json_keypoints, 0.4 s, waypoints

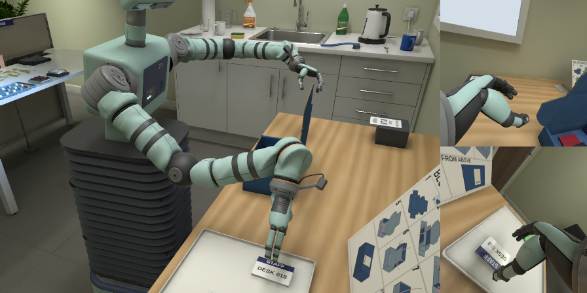R 587 -424 83, -1 -1 -100, -16 -99 2, 74, tips 13 -4 104, 18 83 105, 4 83 105. L 613 249 232, 6 -81 -58, -100 -7 1, 43, tips 13 -12 104, 17 -67 105, 3 -68 105. Base. Camera 615 -1030 658, -23 85 -48, 97 26 -1
{"right": {"points": [588.5, -421.8, 203.2, 594.3, -376.9, 82.4, 579.2, -470.1, 84.0], "thumb": [12.8, -4.1, 104.2], "index": [18.3, 82.8, 105.2], "middle": [3.6, 82.9, 105.3]}, "left": {"points": [606.8, 347.1, 301.4, 581.9, 247.1, 232.2, 645.0, 251.7, 231.8], "thumb": [12.9, -11.6, 104.3], "index": [17.2, -67.3, 105.3], "middle": [3.3, -67.7, 105.2]}, "base": [0.0, 0.0, 0.000]}

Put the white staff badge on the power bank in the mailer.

{"right": {"points": [586.1, -430.8, 190.2, 592.7, -386.3, 69.2, 576.9, -480.3, 71.3], "thumb": [12.9, -4.1, 104.2], "index": [18.2, 83.0, 105.2], "middle": [3.7, 83.3, 105.3]}, "left": {"points": [606.1, 347.3, 301.7, 581.2, 247.3, 232.5, 644.4, 251.9, 232.2], "thumb": [13.0, -11.5, 104.3], "index": [17.2, -67.5, 105.3], "middle": [3.2, -67.1, 105.0]}, "base": [-0.1, 0.0, 0.000]}
